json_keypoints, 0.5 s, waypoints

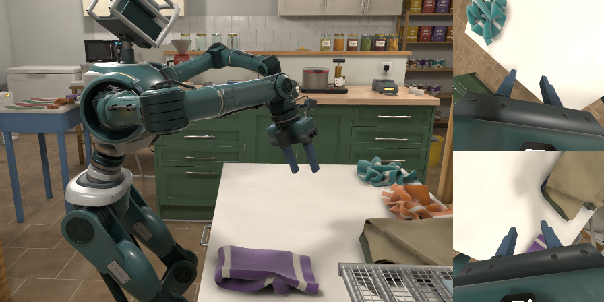R 526 -280 990, 36 1 -93, 72 -64 28, 49. L 541 194 1003, 38 1 -92, -86 -37 -36, 49. Base. Camera 374 -1248 1312, -4 96 -28, 100 4 0
{"right": {"points": [482.7, -280.7, 1102.1, 501.5, -257.6, 980.8, 551.2, -302.0, 999.9]}, "left": {"points": [495.5, 192.9, 1113.5, 511.8, 181.2, 990.2, 571.2, 206.9, 1015.1]}, "base": [0.0, 0.0, 0.000]}

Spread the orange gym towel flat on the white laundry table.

{"right": {"points": [527.2, -230.7, 1105.1, 561.8, -201.4, 988.7, 598.9, -257.2, 1006.4]}, "left": {"points": [533.6, 171.0, 1112.7, 554.3, 179.2, 989.8, 616.1, 167.7, 1019.0]}, "base": [-0.1, -0.1, 0.000]}
